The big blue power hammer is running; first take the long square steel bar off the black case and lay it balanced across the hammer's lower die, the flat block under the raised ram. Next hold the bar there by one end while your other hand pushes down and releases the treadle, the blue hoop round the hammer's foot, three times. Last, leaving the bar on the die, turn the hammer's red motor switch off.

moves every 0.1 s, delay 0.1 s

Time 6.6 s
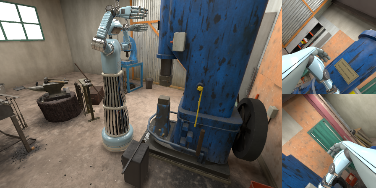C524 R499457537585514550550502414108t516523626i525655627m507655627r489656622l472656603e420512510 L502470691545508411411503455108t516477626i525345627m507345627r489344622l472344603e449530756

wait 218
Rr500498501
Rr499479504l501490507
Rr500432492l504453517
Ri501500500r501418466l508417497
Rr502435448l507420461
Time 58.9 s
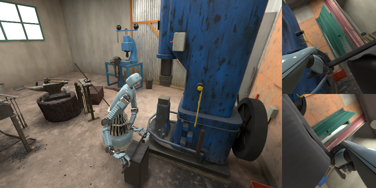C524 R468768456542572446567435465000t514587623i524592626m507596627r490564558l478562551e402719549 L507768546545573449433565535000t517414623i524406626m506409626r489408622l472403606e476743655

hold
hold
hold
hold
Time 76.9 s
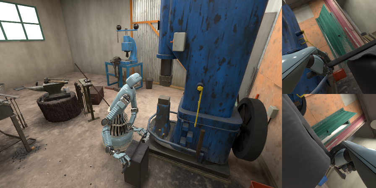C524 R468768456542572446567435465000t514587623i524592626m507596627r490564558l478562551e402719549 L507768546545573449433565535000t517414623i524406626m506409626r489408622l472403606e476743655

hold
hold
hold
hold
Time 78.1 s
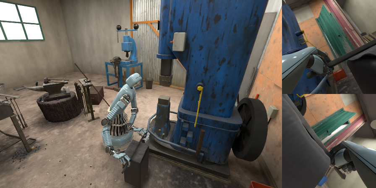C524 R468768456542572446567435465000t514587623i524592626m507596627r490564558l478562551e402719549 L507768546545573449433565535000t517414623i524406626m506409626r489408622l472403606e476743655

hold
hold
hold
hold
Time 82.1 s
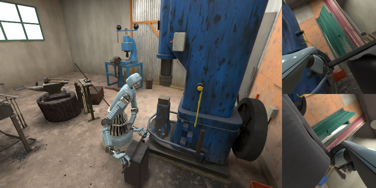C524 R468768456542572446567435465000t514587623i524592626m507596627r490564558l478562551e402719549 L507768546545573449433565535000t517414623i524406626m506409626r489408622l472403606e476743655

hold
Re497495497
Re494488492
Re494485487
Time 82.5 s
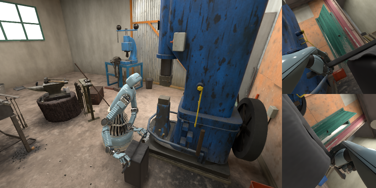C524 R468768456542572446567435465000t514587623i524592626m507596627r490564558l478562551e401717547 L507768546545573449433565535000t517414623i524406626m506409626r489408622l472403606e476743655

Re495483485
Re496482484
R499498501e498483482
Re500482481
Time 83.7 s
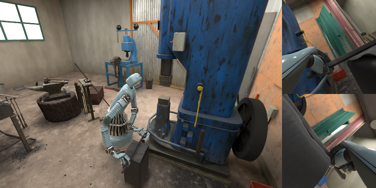C524 R468768456543572446567434466000t514587623i524592626m507596627r490564558l478562551e408696523 L507768546545573449433565535000t517414623i524406626m506409626r489408622l472403606e476743655

Re519489483
R499492500e514486485 L500493501
R499481500e506477488 L500482501
R501472505 L501472506500499500500e506501508
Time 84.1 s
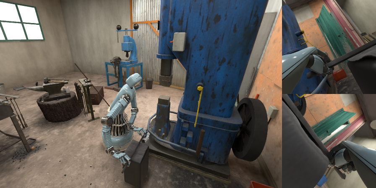C524 R468765456543572445567434466000t514587623i524592626m507596627r490564558l478562551e414689517 L507765546545573449433565535000t517414623i524406626m506409626r489408622l472403606e476743656

R505466513 L503466515e510502515
R509467526500499500500 L506469528500498500500e508504525
R515478539500497500500 L510479541500496500500e505505535
R519489547500497499500 L511490549499494499500e504505540
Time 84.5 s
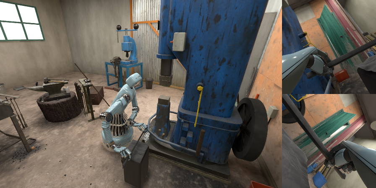C524 R472753467543573446568435466000t514588623i524592626m507596627r490564558l478562551e413674514 L509753557546574451432565534000t517414623i524406626m506409626r489408622l472403606e479745667

R520495549501497499500 L512496552499494499500e503503541
R520497549501497499500 L512498552500494499500e502500542
R520498550501496499500 L512498552500493499500e501497541
R520499550501496499500 L513499552500493500500e500495541
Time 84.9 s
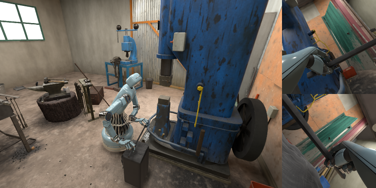C524 R481753488545573449569435468000t514588623i524592626m507596627r490564558l478562551e412675515 L515753581551574455430565528000t517414623i524406626m506409626r489408622l472403606e481745687

R520498550501497499500 L513499552500493500500e500492541
R520498551501497499500 L512499552500493499500e500490540
R520498551501496499500 L513499552500493499500e499487540
R520498551501496499500 L513500551500494500500e499484540
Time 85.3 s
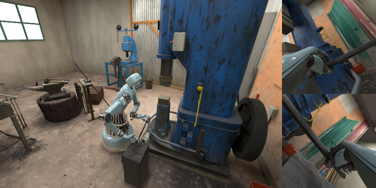C524 R490753510548573451570435470000t514588623i524592626m507596627r490564558l478562551e410682517 L521753604554574460427565522000t517414623i524406626m506409626r489408622l473402606e482740706

R520497551501497499500 L514498551500494500500e500481538
R521498551502497499500 L514499551500493499500e499479537
R521498551502497499500 L514499552500493499500e499477535
R521497551501497499500 L514499551500494500500e500474534
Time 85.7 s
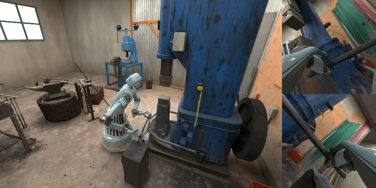C524 R499753532549574454570435471000t514588623i524592626m507596627r490564558l478562551e408696523 L528753627557573464426566516000t517414623i524406626m506409626r489408622l473402606e483730724

R521497552501497498500 L514499551500494500500e500472532
R520497552501497498500 L514499551500494500500e500470530
R520497552501497499500 L515499551500494499500e500469527
R521497552502497499500 L515498551501494499500e500468524
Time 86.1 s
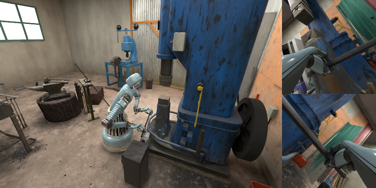C524 R507753552551574456571435473000t514588623i524592626m507596627r490564558l478562551e409709531 L534754647559574467425565512000t517414623i524406626m506409626r489408622l473402606e483719735

R521497552502497499500 L515499551501494500500e500468521
R521497552501497499500 L516499551500495500500e500467519
R521497552 L515498551500496500500e500466516
R521494552501498498500 L515496550e502465513
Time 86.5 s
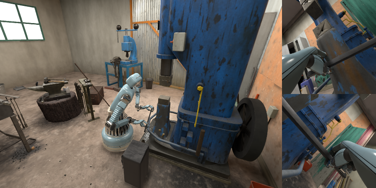C524 R516754574552574458571435474000t514588623i524592626m507596627r490564558l478562551e413726546 L541754670561574471425566508000t517414623i524406626m506409626r489408622l473402606e484703745

R521490551502497498500 L516493550500497500500e503464511
R521484549 L516486548500497500500
R521475546501498499500e529521532 L517477544
R520466540501498499500e537519524 L517468538
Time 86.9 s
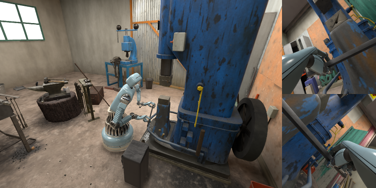C524 R526748598554574460571435474000t514588623i524592626m507596627r490564558l478562551e425740567 L549748694562574472425565507000t517414623i524406626m506409626r489408622l473402606e485680752

R519458533e534515525 L516460530
R517451524502499498500e535512523 L515454522
R514446517e532509523 L514450514
R512446511e524507529 L512447508
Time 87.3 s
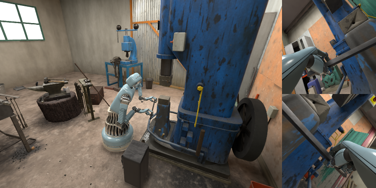C524 R534729609555575462571434474000t514588623i524592626m507596627r490564558l478562551e440746577 L557729704562574472425565506000t516414623i524406626m506409626r489408622l473403606e486656752

R510445508501499499500e522504535 L511447505
R509453506501500499500e523502530 L510454503
R506466504e525501519 L506467502
R504476504e525501511 L504476502
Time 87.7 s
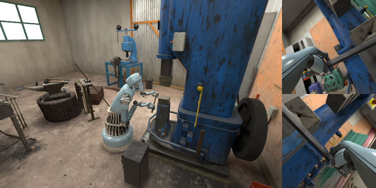C524 R538710611555575463571435473000t514588623i524592626m507596627r490564558l478562551e450747589 L561710707562574472424565506000t516414623i524406626m506409626r489408622l472403606e484636746

R503478504e520500512 L504479501e488486496
R503477503501500499500e518498514 L504479501e478492501
R503477503e523498513 L504478502e469497504
R504476503e529497512 L505477502e464501505
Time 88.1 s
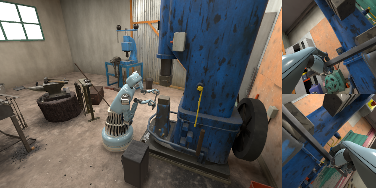C524 R540701612556575464571435473000t514587623i524592626m507596627r490564558l478562551e460746594 L564701707562574472425565506000t516414623i524406626m506409626r489408622l472403606e475632746

R505475503e533495513 L505475501500500500500e462505504
R505474503e534492514 L505474501e464507502
R506473502e536490514 L507473501e470508502
R514469499500501500500e549484511 L517468497500501499500e485507501
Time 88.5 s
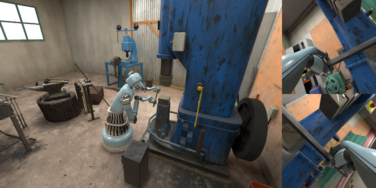C524 R542690613556575464570434473000t514587623i524592626m507596627r490564558l478562551e475742600 L567691708561574472424565506000t516414623i524406626m506409626r489408622l472403606e460634747

R523467495500502500500e562477504 L530465492e503505502
R529475489500503500500e554478493 L539474485500502500500e523508505
R532486485500504499500e533486488 L543485480500503500500e537513506
R531495484500504499500e517494487 L541494480501502499500l500501500
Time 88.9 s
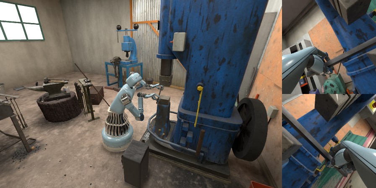C524 R555680609554575461569434470000t514587623i524592626m507596627r490564558l478562551e496734598 L583681703560574469424565509000t516414623i524406626m506409626r489408622l472403606e468638749

R526499486500503500500 L536497482501502499500
R519503489500502499500 L527502486500501499500
R513509492 L518508490500501499500l501502500
R507512496 L509511494500500499500
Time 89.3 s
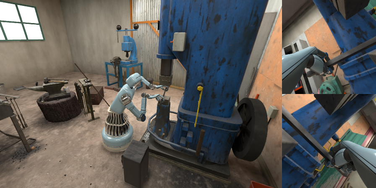C524 R564682603553575460568435467000t514587623i524592626m507596627r490564558l478562551e498733594 L595683696559574467425565512000t516414623i524406626m506409626r489408622l472403606e480643750

R501511499 L502510498
R499506500 L499505500
hold
R498499500
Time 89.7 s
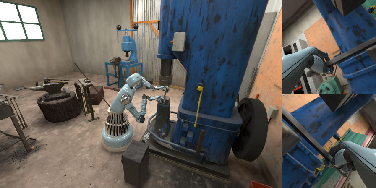C524 R565686603553575460568434467000t514587623i524592626m507596627r490564558l478562551e495736591 L596687696559574467425565512000t516414623i524406626m506409626r489408622l472404606e484645750

hold
hold
R499498501 L499498500
hold
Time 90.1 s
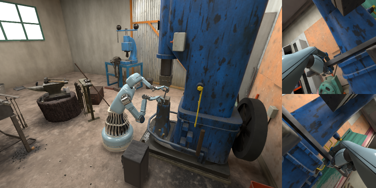C524 R565686603553575460568434467000t514587623i524592626m507596627r490564558l478562551e495736591 L596687696559574467425565512000t516414623i524406626m506409626r489408622l473404606e484645750

hold
hold
hold
hold
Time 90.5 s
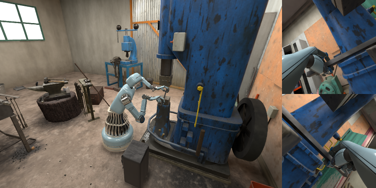C524 R565687603553575460568434467000t514587623i524592626m507596627r490564558l478562551e495736591 L597687696559574467425565512000t516414623i524406626m506409626r489408622l472404606e485645750

hold
hold
hold
hold
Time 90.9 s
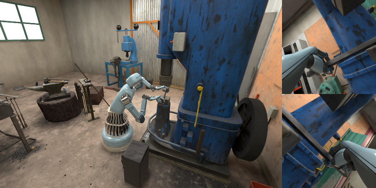C524 R565687603553575460568434467000t514587623i524592626m507596627r490564558l478562551e495736591 L597687696559574467425565512000t516414623i524406626m506409626r489408622l473404606e485645750

R499499500 L499499500
R499501500 L499501500
hold
hold
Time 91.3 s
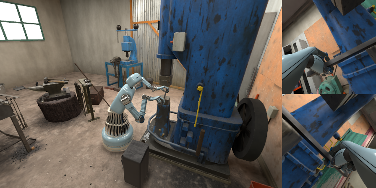C524 R565688603553575460568434467000t514587623i524592626m507596627r490564558l478562551e494736590 L597688696559574467425565512000t516414623i524406626m506409626r489408622l473404606e485645749

hold
hold
hold
hold
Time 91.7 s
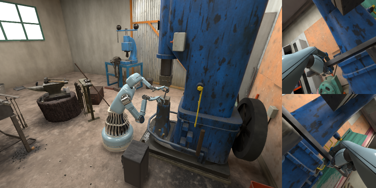C524 R565687603553575460568434467000t514587623i524592626m507596627r490564558l478562551e494736590 L597688696559574467425565512000t516414623i524406626m506409626r489408622l473404606e485645749

hold
hold
hold
hold
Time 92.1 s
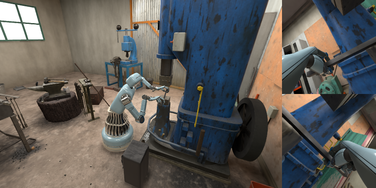C524 R565687603553575460568434467000t514587623i524592626m507596627r490564558l478562551e494736590 L597688696559574467425565512000t516414623i524406626m506409626r489408622l473404606e485645749

hold
hold
hold
hold
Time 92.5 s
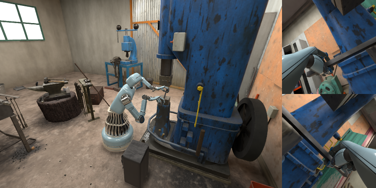C524 R565687603553575460568434467000t514587623i524592626m507596627r490564558l478562551e494736590 L597688696559574467425565512000t516414623i524406626m506409626r489408622l473404606e485645749

hold
hold
hold
hold
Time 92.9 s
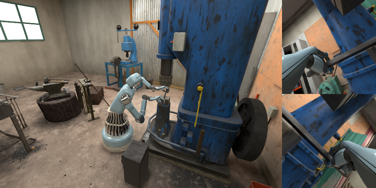C524 R565687603553575460568434467000t514587623i524592626m507596627r490564558l478562551e494736590 L597688696559574467425565512000t516414623i524406626m506409626r489408622l473404606e485645749

hold
hold
hold
hold
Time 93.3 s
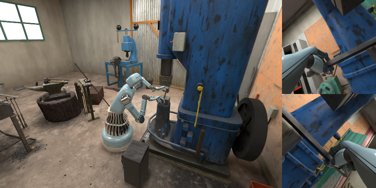C524 R565687603553575460568434467000t514587623i524592626m507596627r490564558l478562551e494736590 L597688696559574467425565512000t516414623i524406626m506409626r489408622l473404606e485645749

hold
hold
hold
hold
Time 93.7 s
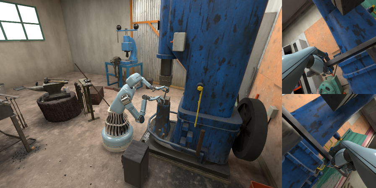C524 R565687603553575460568434467000t514587623i524592626m507596627r490564558l478562551e494736590 L597688696559574467425565512000t516414623i524406626m506409626r489408622l473404606e485645749

hold
hold
hold
hold
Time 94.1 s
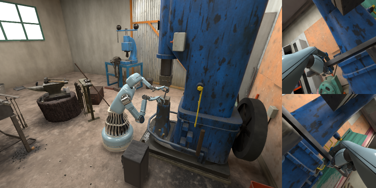C524 R565687603553575460568434467000t514587623i524592626m507596627r490564558l478562551e494736590 L597688696559574467425565512000t516414623i524406626m506409626r489408622l473404606e485645749

hold
hold
hold
hold
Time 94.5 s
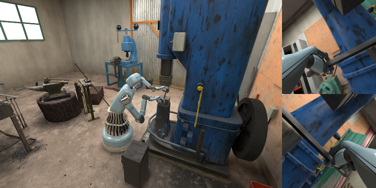C524 R565687603553575460568434467000t514587623i524592626m507596627r490564558l478562551e494736590 L597688696559574467425565512000t516414623i524406626m506409626r489408622l473404606e485645749

hold
hold
hold
hold
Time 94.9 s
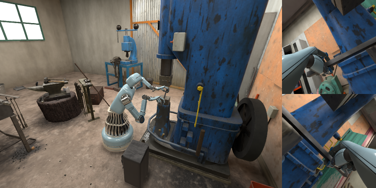C524 R565687603553575460568434467000t514587623i524592626m507596627r490564558l478562551e494736590 L597688696559574467425565512000t516414623i524406626m506409626r489408622l473404606e485645749

hold
hold
hold
hold
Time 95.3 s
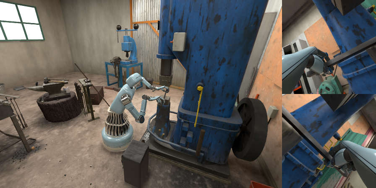C524 R565687603553575460568434467000t514587623i524592626m507596627r490564558l478562551e494736590 L597688696559574467425565512000t516414623i524406626m506409626r489408622l473404606e485645749

hold
hold
hold
hold
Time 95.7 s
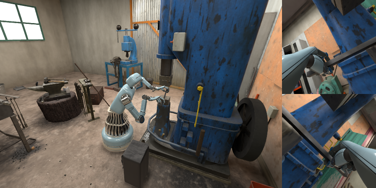C524 R565687603553575460568434467000t514587623i524592626m507596627r490564558l478562551e494736590 L597688696559574467425565512000t516414623i524406626m506409626r489408622l473404606e485645749

hold
hold
hold
R499499500t503512494i499490496m499492496 L499499500t502488494l500501500
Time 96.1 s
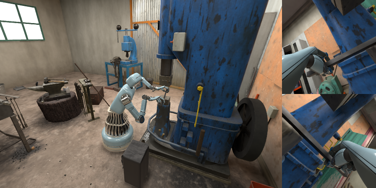C524 R565687603553575460568434467000t514587623i524592626m507596627r490564558l478562551e494736590 L597688696559574467425565512000t516414623i524406626m506409626r489408622l473404606e485645749

Rt501505498i500496499m499497499 Lt501494498i499502499m501498500r500495501l500496501
Rt500499500i500501500m500501500 Lt500508503i501488501m501487501r500487501l499486502
Rt500497500i500503500m500503500 Lt500524505i501477502m501479502r500473500l499481501
Rt500495500i499505500m501505499 Lt500528504m500474501l500479499
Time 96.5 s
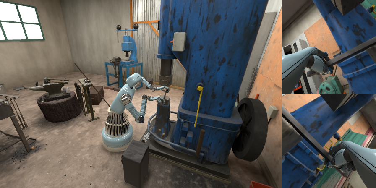C524 R565687603553574460568434468000t514586624i524593627m507597627r490564558l478562551e494736590 L597688696560573467426566512008t516421626i525396627m507398627r489395624l472392608e485645749

Rt500488504i501514501m500514500r500499505l500500502 L499500500t500522502i500483500m500481500r500484499l501484498
Rt502475503i501518501m500520500l501499507 Lt500512500r500493499
R499499500t503478502i501519501r500499509l501500505 Lt499508500
Rt502489501i500513500r500500507l501500503 Lt500500499
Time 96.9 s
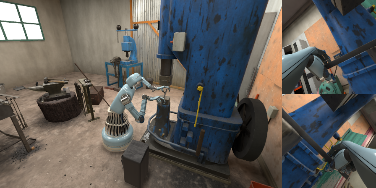C524 R565687603553574460568434467032t516565627i525611628m507616627r491563563l478561557e494736590 L596688696559574468425565512051t516446630i525379627m507379627r489379622l473376606e485645749

Rt500494500r500501505l502499504 Lt500497498
Rt500500501r500500503l502499504
Rt500500499r500500503l501499504
Rt500502498
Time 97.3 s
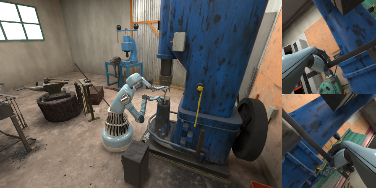C524 R565687603553575460568434467042t516560628i525618628m507618627r491563569l480560561e494736590 L596688696559574468425565512048t516444628i525379627m507379627r489378622l473376606e485645749

Rt500500499r500500502l500500502
hold
hold
hold
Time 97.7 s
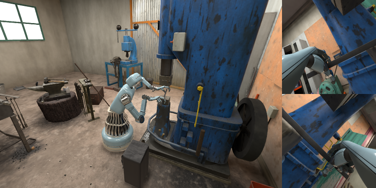C524 R565687603553575460568434467042t516560627i525618628m507618627r491563571l479560562e494736590 L596688696559574468425565512048t516443628i525379627m507379627r489378622l473376606e485645749

hold
Le498504502
hold
R497496502 L499497500502500501500
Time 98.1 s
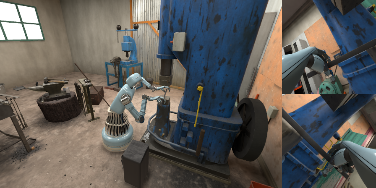C524 R565687603553575460568434467042t516560627i525618628m507618627r491563571l479560563e494736590 L597688696559574468425566512048t516443628i525379627m507379627r489378622l473376606e485646750

R494492503 L497496502504500504500
R493490505 L496493502505500506500
R491489506 L495492503507499507500
R489488507 L495491503508499508500
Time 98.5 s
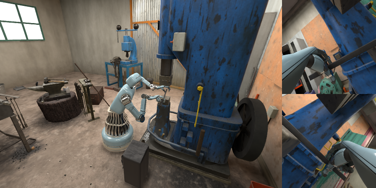C524 R562684605553575460568434467042t516560627i525618628m507618627r491563571l479560563e496735594 L595686697553581474420558516048t516443628i525379627m507379627r489378622l473376606e480645750

R488489508 L495490503509500509500
R487493507 L497490502509500509500
R487496506 L498490501509500509500e498485495
R488499505e502498504 L499491500509500509500
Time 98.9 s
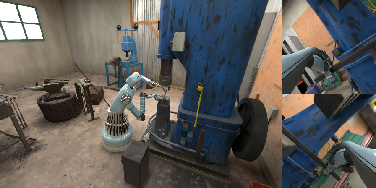C524 R557680608553574460568434467042t516560627i525618628m507618627r491563571l479560563e497734598 L593683699543589484414545522048t516443628i525379627m507379627r489378622l473376606e478641749

R488500505e505497500 L500490500509500509500
R490501504e503498500 L501491499509500509500
R491501503e500499502 L501491498508500508500
R494501502 L501492498506500506500
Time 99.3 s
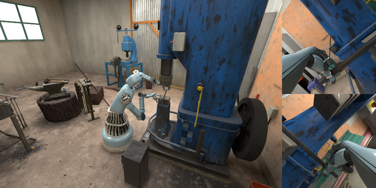C524 R552681610553574460568434467042t516560627i525618628m507618627r491563571l479560563e498733599 L593679699528596499408527528048t516443628i525379627m507379627r489378622l473376606e480630744

L501493499505500505500
L501494499505500505500
L500496499504500504500
L500497499502500502500
